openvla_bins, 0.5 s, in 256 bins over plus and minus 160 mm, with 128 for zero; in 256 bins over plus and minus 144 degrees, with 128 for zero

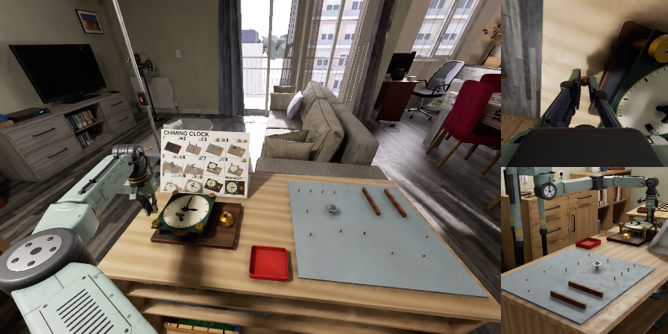R -388 165 731, 1 83 55, 99 -10 13, 13. Base. Camera 605, 0 -83 -56

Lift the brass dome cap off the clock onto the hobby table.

128 150 143 128 128 128 59 128 128 128
